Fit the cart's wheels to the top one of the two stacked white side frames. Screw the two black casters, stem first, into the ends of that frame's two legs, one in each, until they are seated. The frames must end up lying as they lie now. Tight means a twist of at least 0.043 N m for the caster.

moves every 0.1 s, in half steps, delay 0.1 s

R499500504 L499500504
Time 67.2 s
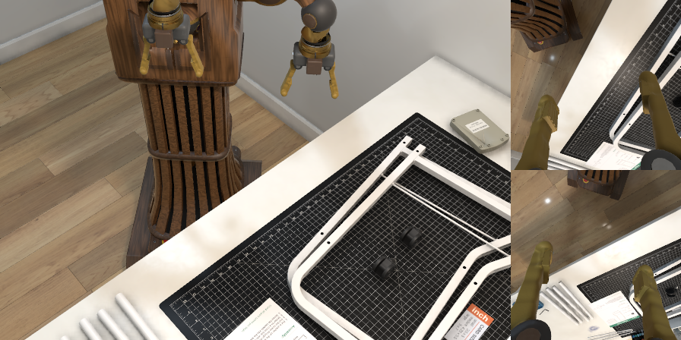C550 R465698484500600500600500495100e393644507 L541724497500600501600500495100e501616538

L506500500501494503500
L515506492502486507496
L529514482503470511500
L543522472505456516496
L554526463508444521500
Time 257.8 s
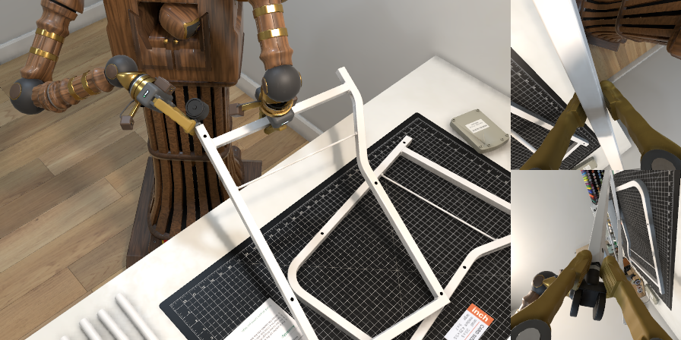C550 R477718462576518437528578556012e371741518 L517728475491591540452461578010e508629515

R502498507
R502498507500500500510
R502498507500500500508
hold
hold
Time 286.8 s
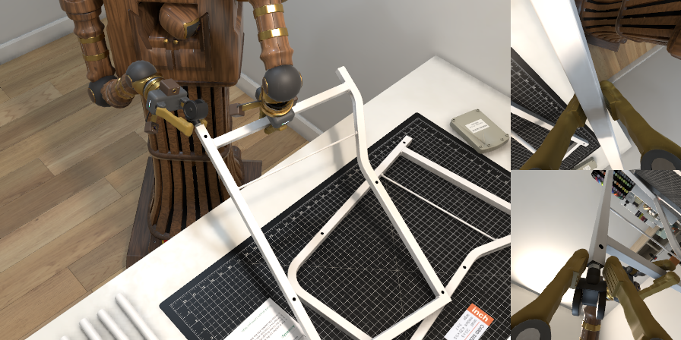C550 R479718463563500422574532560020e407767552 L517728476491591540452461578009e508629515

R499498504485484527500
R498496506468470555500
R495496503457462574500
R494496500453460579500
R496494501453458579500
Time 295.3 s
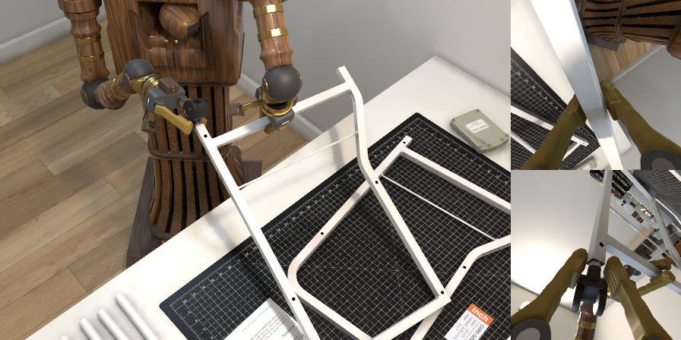C550 R478718463565500424572535561022e404766549 L517728476491591540452461578009e508629515

hold
hold
hold
hold
hold
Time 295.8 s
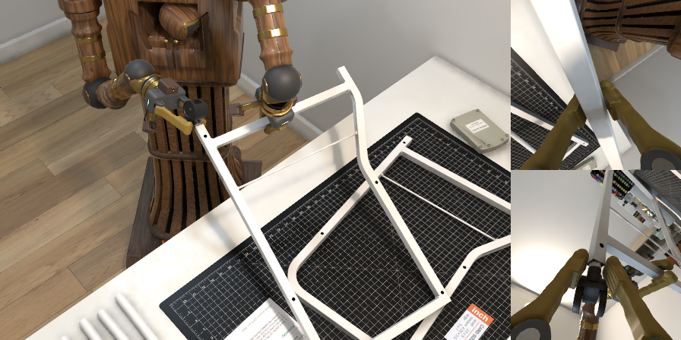C550 R478718463564500423572534560020e404767549 L517728476491591540452461578009e508629515

R499498504484486535500
R497498503468472567500
R494496500455462588500
R494496498450458591500
R496494499447456592500
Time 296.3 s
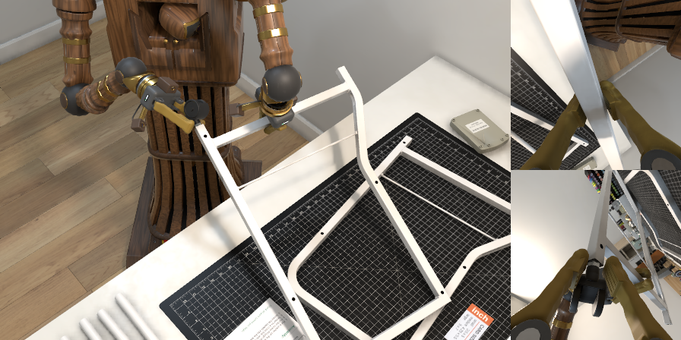C550 R478718463572510431549562561020e390760534 L517728475491591540452461578009e508629515

R496494499445454592500
R499494497445454592500
R500492500450456585487
R502494501466470560500
R501496504484484530500
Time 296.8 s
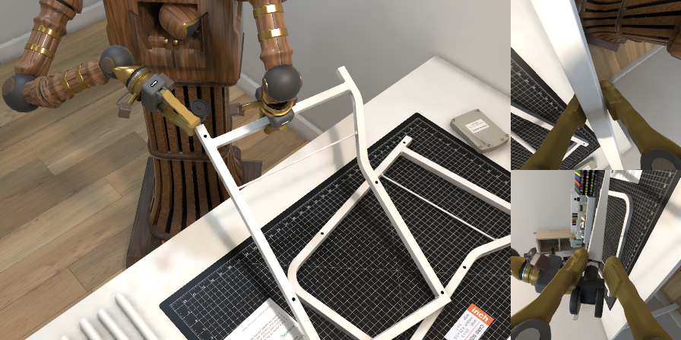C550 R478717462576538447476592531020e371729509 L517728475491591540452461578009e508629515

hold
hold
hold
R502498507500500500494
hold
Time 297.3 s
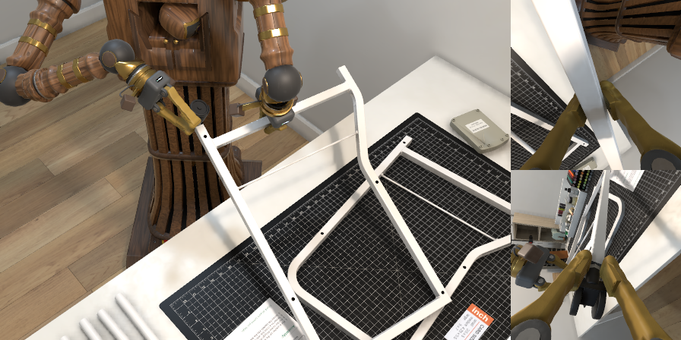C550 R478716461574544449462590522013e370722506 L517728476491591540452461578009e508629515

R503500505504502495500
R502502507519514468500
R502504507536530440500e518598550
R501506509549540419500
R503506509554544412500
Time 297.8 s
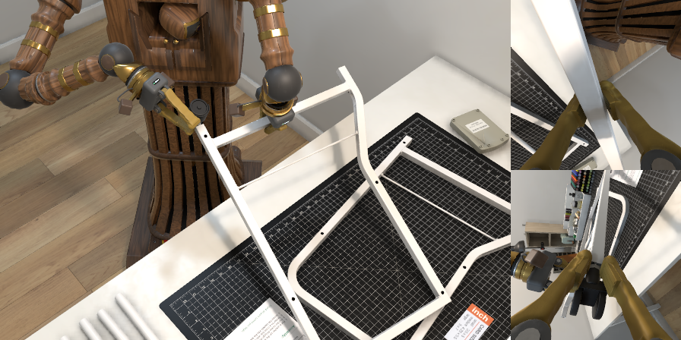C550 R478716462576537447478592533012e371729509 L517728476491591540452461578009e508629515

R503506509554544410500
R505504510550542415510
R504502508534530442508
R503502505518516470500
hold
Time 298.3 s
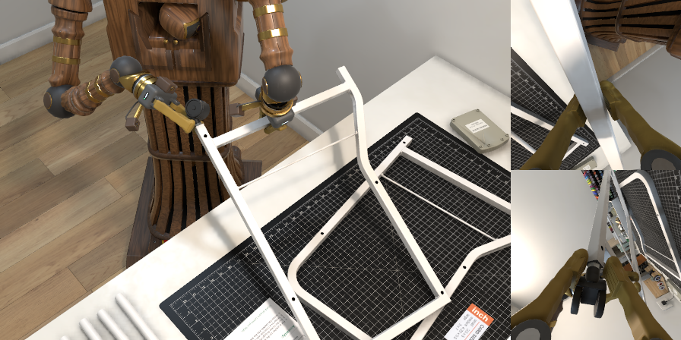C550 R478718463573512433546565561020e387757531 L517728476491591540452461578009e508629515

hold
hold
hold
hold
R499494504479484533500
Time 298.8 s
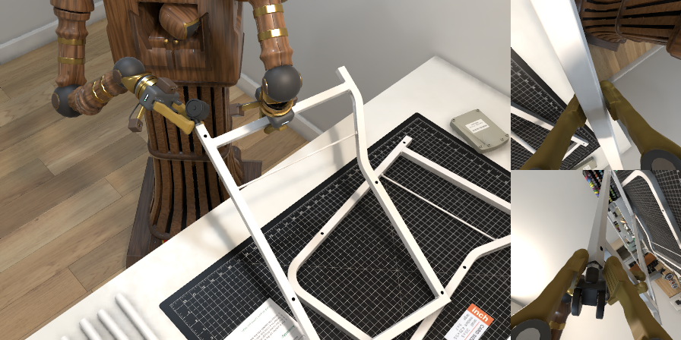C550 R478718462572511431550561561020e389759533 L517728476491591540452461578009e508629515

R499492502459466569500
R496490499445454593500
R494490498443452597500e415336380
R498490499441450599500e447336399
R502490501445452593487
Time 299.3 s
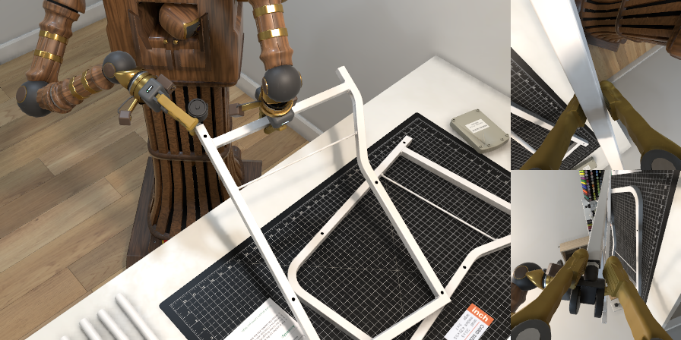C550 R478717462577528443501589545021e374739515 L517728475491591540452461578009e508629515

R502492501462466565500
hold
hold
hold
hold
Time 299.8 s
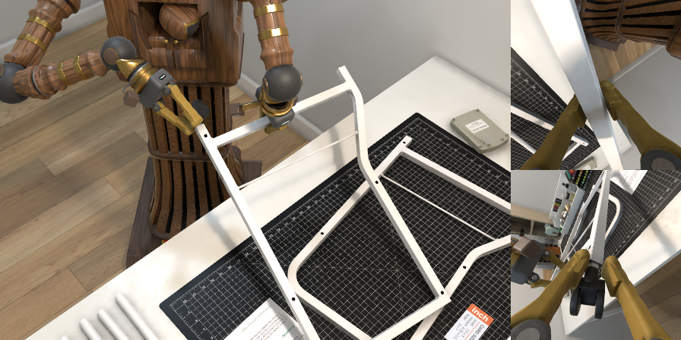C550 R478716461573547450454587516013e370718504 L517728476491591540452461578009e508629515

R502500507504504495500
R502502507519516468494
R501504509537532436500
R501506509551542414500
R503506509556546405500e550652592
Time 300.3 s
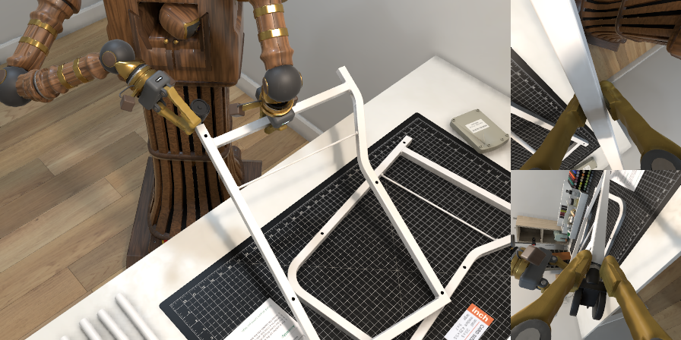C550 R478716461575540448470591528012e370725507 L517728476491591540452461578009e508629515

R505506510559548403500
R505504510555546408510
R504502508537532436508
R503502505519516468500
R499500504
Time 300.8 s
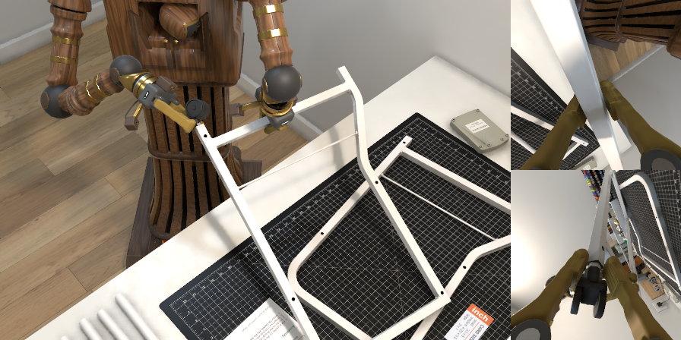C550 R478717462573513433543567560020e386756530 L517728476491591540452461578009e507629515

hold
hold
hold
R501496504485486527500
R499494504468472553500
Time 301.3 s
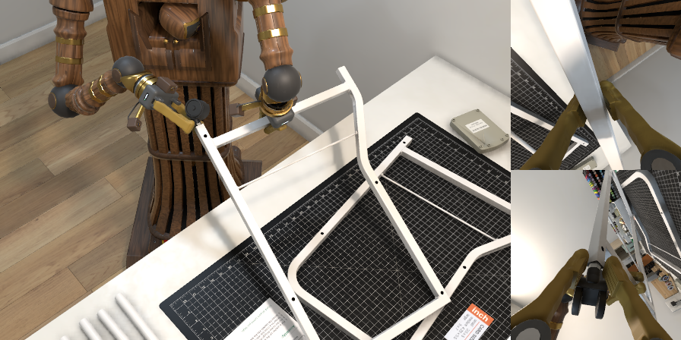C550 R478718462572511431547564560020e388758532 L517728476491591540452461578009e508629515

R498494499458464572500
R498494499458464572488
R500496500470474553500
hold
R499500504
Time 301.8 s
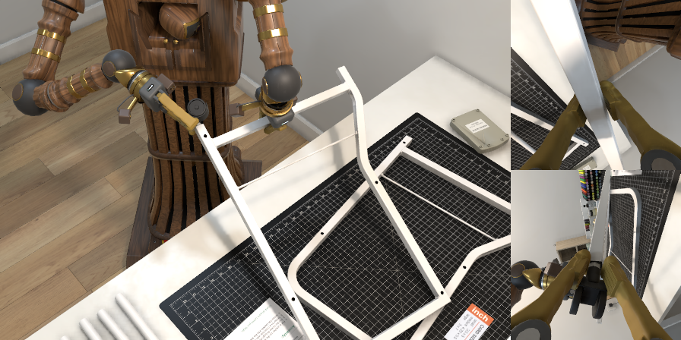C550 R478717462577528443500589545015e374738514 L517728475491591540452461578009e508629515

hold
hold
R501500504503502497500
R502500507515512473500
R502502507531526449500
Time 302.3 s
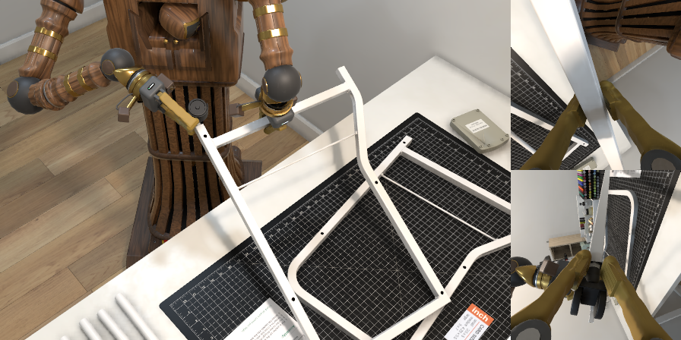C550 R478717462577530443498590544014e373738514 L517728475491591540452461578009e508629515

R504504508542536429500
R504502508542536428510
R502502507529526449507
hold
R501500504504504493500
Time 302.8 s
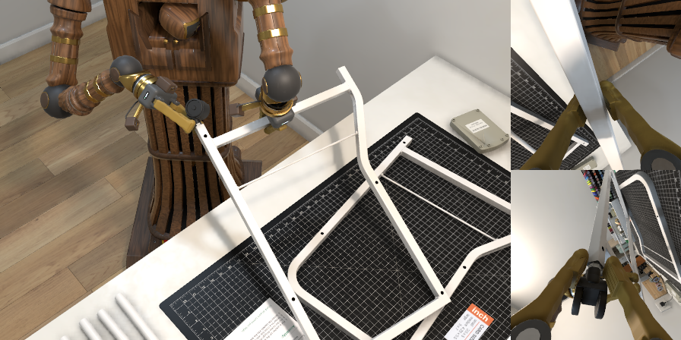C550 R478717462573513433544566560020e385756529 L517728476491591540452461578009e507629515

hold
hold
hold
R501496504481484532500
R501494503465472556487
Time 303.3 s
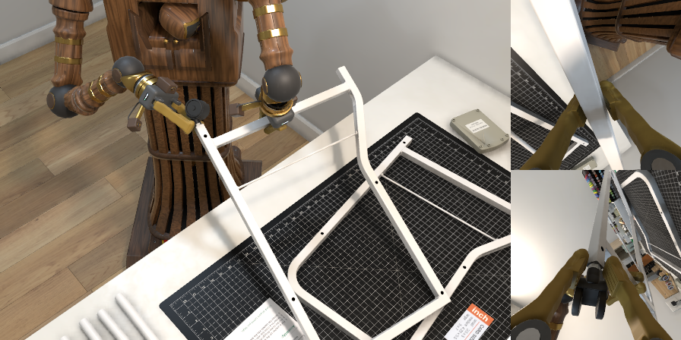C550 R478718462572512432547564561020e385756529 L517728476491591540452461578009e508629515

R496494501468474553500
hold
R500498506495494509500
hold
hold
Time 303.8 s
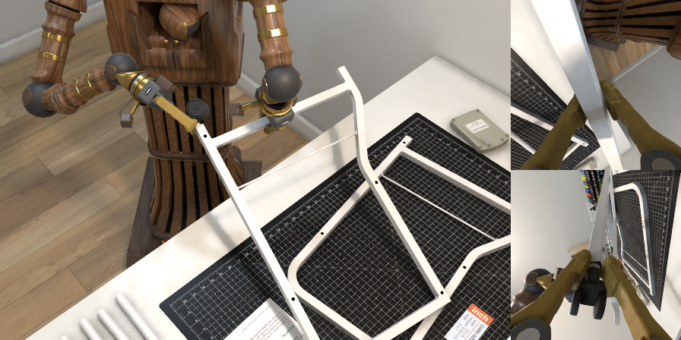C550 R478717462576521439520582553014e377745520 L517728476491591540452461578009e508629515

R501498504501500498500
R501500504508506488500
R501500504516512476500
R500502506521518467500
R502500507522520463500
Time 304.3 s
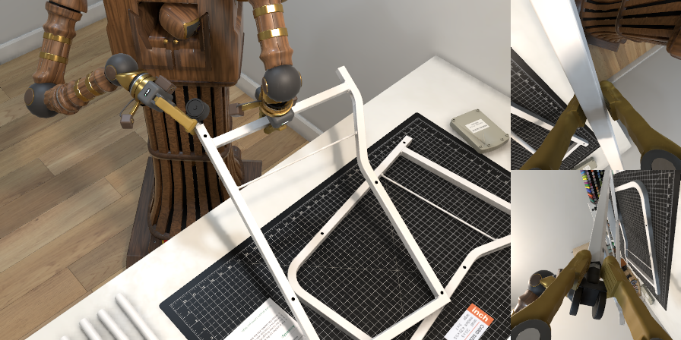C550 R478717462576519438526579556014e379748522 L517728476491591540452461578009e508629515

R504500508522520463500
R504500508521518463500
R504500508521518463500
R504500508520516464510
R503498505514512475507
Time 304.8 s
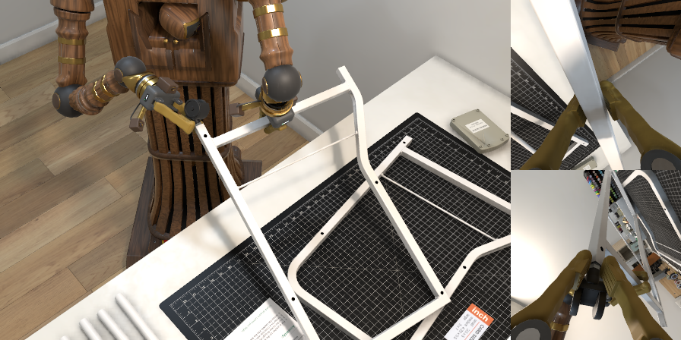C550 R478718462570509429555557561013e391760535 L517728476491591540452461578009e508629515

hold
hold
hold
hold
R501498504481482532500
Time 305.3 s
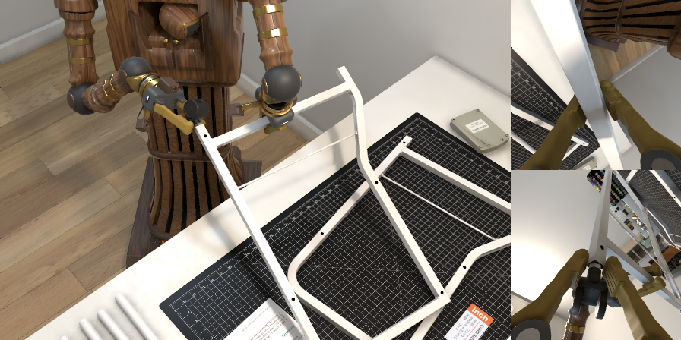C550 R478718462567506426564546561020e397763540 L517728476491591540452461578009e508629515

R501496504461466561500
R496494501448456582500
R496494501446454588500
R497492501448454590500e410346383
R497492501447454592500e438342398
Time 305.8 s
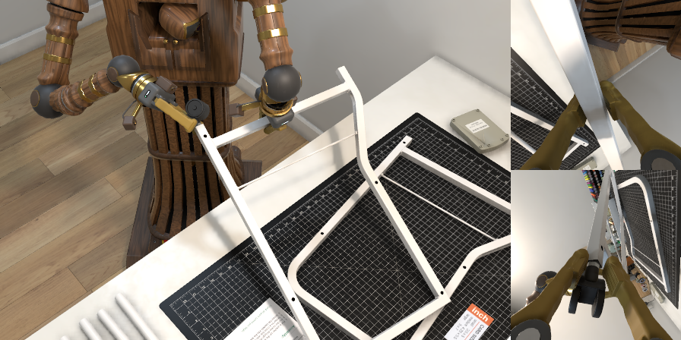C550 R478717462577519439523581554020e378747521 L517728475491591540452461578009e508629515

R499492502448454590500
R501492503448454590500
R503492503448454590500
R505492504446454590500
R505492504446454588500e540386460
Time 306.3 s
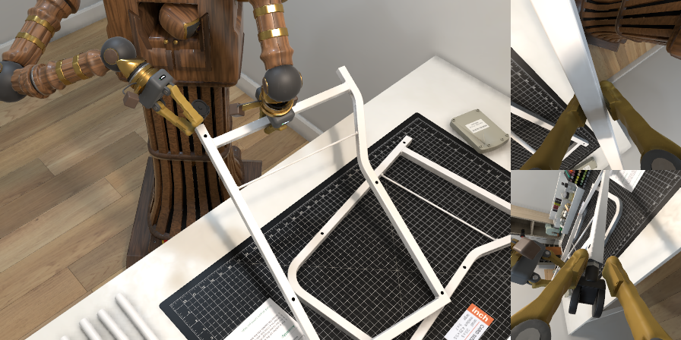C550 R478716462571551451448585513021e370713502 L517728476491591540452461578009e508629515

R506494506450456583490
R504496506466470558490
R503498505484486530490
R501498504495496509493
hold
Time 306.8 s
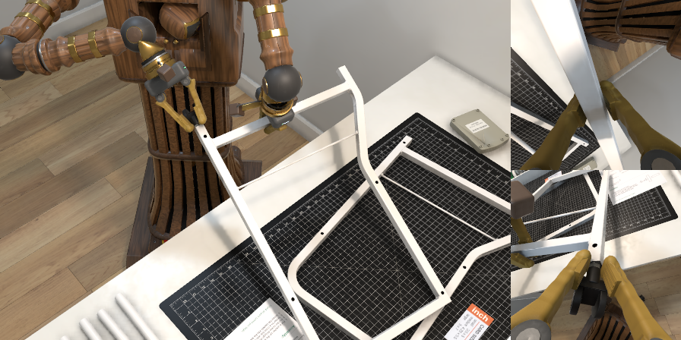C550 R479715462552568449415544472015e378692496 L517728476491591540452461578009e508629515

hold
R501500504503502497500
R499500504510510482500
R499500504519518466500
R497502503527522456500
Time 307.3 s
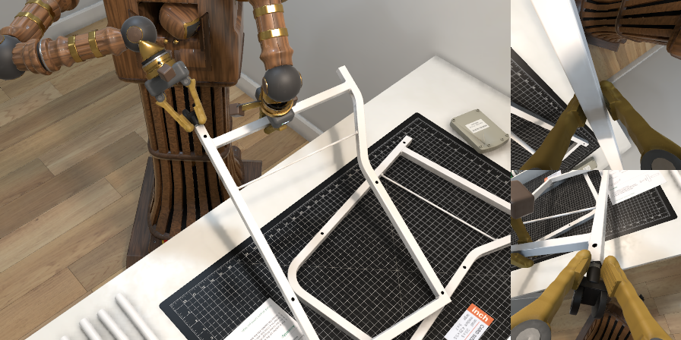C550 R479715462553568449416547474014e377693496 L517728476491591540452461578009e508629515

R497500503528524452500
R499502504528524452500
R499502504527524454510
R499500504519516468506
hold
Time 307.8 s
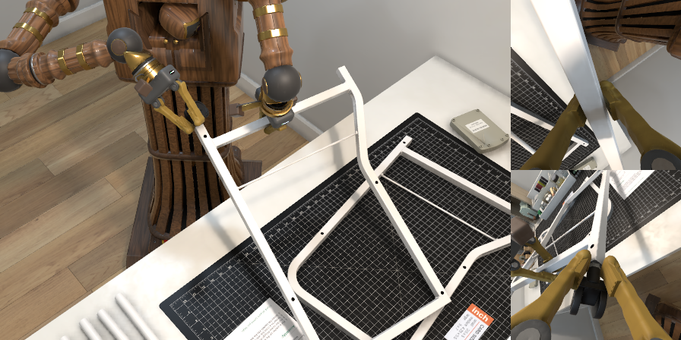C550 R479716461567557452436576501015e371706500 L517728476491591540452461578009e508629515

hold
hold
R501500504500500500500
hold
hold
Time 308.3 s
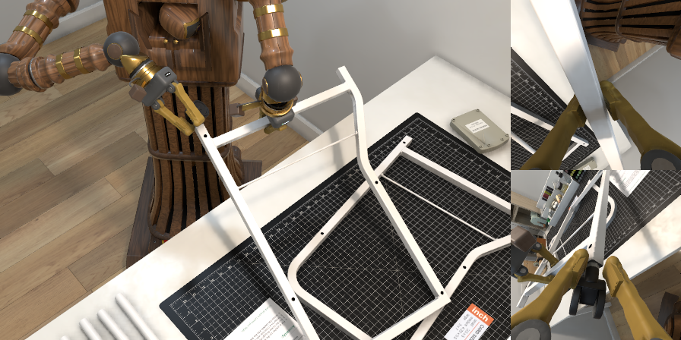C550 R478716461569554452441581506020e370709501 L517728476491591540452461578009e508629515

hold
hold
R504494506483486526500e514474488
R506492506470474547487
R506492506473476544500
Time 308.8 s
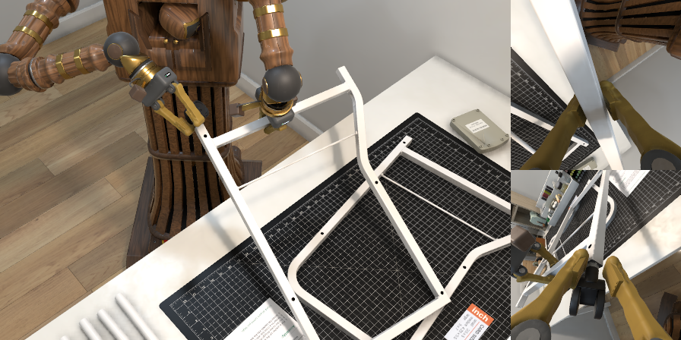C550 R478716461568555452438579503021e371708500 L517728475491591540452461578009e508629515

hold
hold
hold
hold
R503500505503502499500
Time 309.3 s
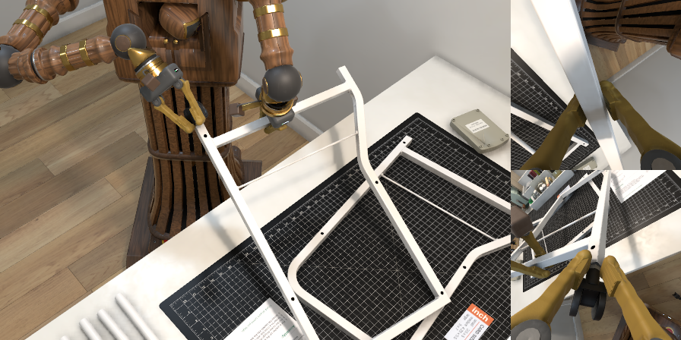C550 R479715461562562452425565487013e373701498 L517728476491591540452461578009e508629515

R503500505508506488500
R501502504516514476500
R500502506521518467500
R500502506522518465510
R502502507515512473507
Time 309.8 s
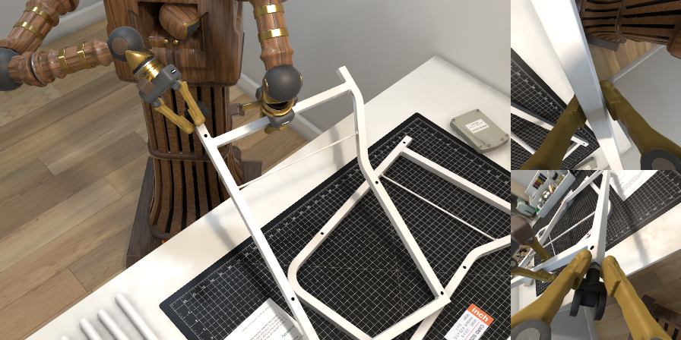C550 R479715461565558452432574497013e372705499 L517728476491591540452461578009e508629515

hold
hold
hold
hold
R501500504521516469500
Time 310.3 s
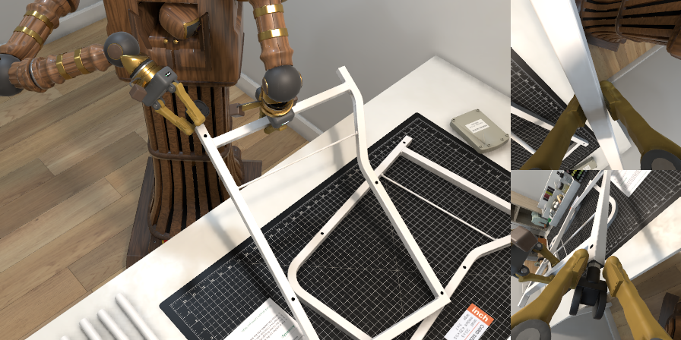C550 R479716461569553452442581506020e371709501 L517728476491591540452461578009e508629515

R498502506540532435500e495602541
R498504506554544410500
R499506508556548405500
R501506509556550405500
R503506509554546410487
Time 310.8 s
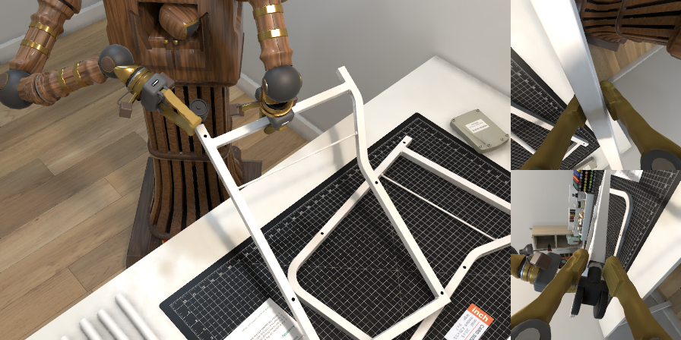C550 R478716461578534447487591539020e371730510 L517728475491591540452461578009e508629515

R502504507537532436500
hold
R501500503506506489500
hold
hold
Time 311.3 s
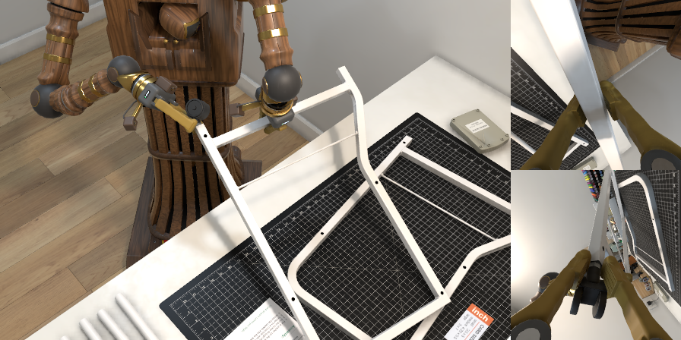C550 R478717462576516437533574558015e380750524 L517728475491591540452461578009e508629515

R503500503501502498500
R503500505509508486500
R503500505517514474500
R504500506522520463500
R504500506524520459500
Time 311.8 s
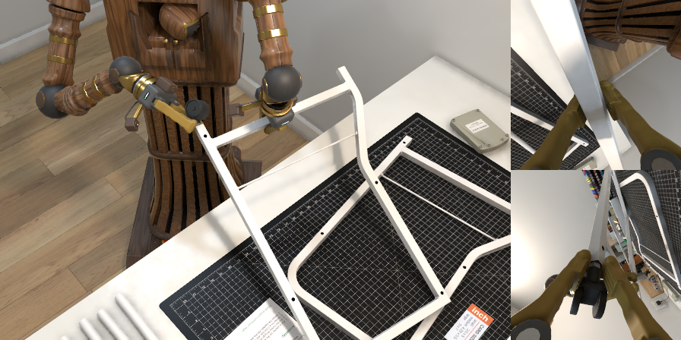C550 R478717462574513434541568560015e383754527 L517728475491591540452461578009e508629515

R504502506524520459500
R504500506523520461510e580538564
R504500506515514473505
hold
R501500504501502496500
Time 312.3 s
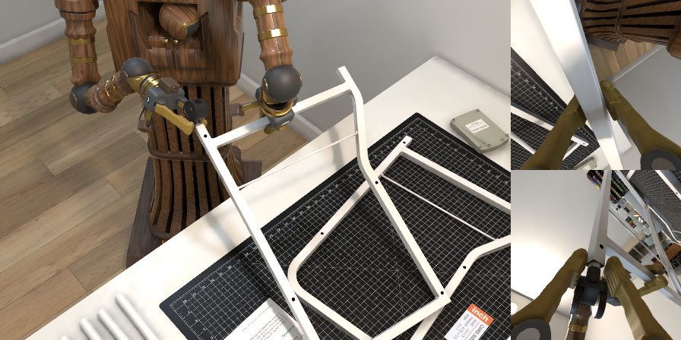C550 R479718462566505425567542562025e399764542 L517728475491591540452461578009e508629515

hold
hold
hold
hold
hold
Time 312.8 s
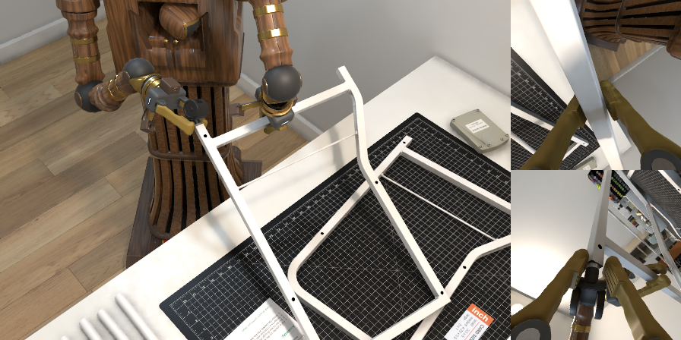C550 R479718463566504425568540561020e400765544 L517728475491591540452461578009e508629515

R499494502481484534503
R497492501461468567500
R494490498448456590500
R492492498444452595497
R496490499441450597500e396340372
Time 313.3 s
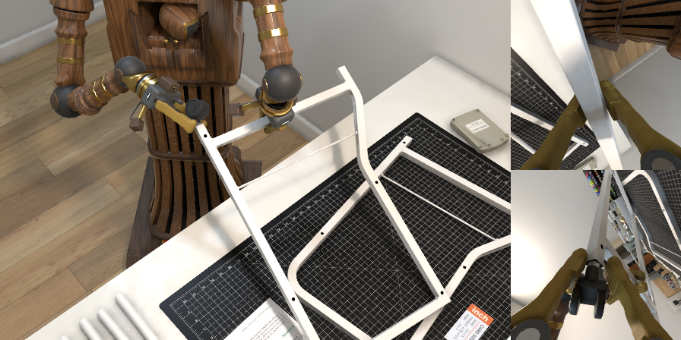C550 R479717462574513434542569559023e386755528 L517728475491591540452461578009e508629515

R498492499443450597500
R502490501443450597500
R504490501444450595500
R503490503444452595500
R504490506444452595500e529368449
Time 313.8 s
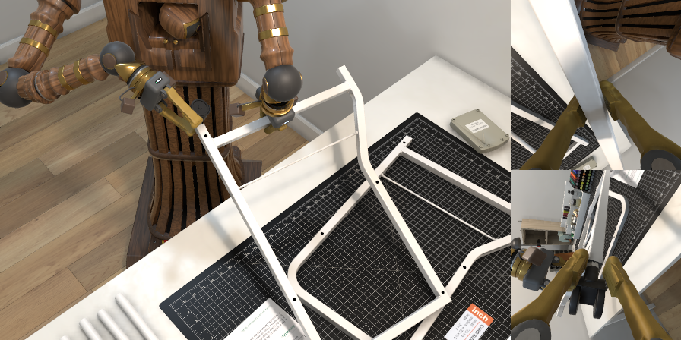C550 R479716461574545450461589522021e370720505 L517727475491591540452461578009e508629515

R506492506444450595500
R509494505448452590487
R507496504463468564500
R504498506481484532500
hold
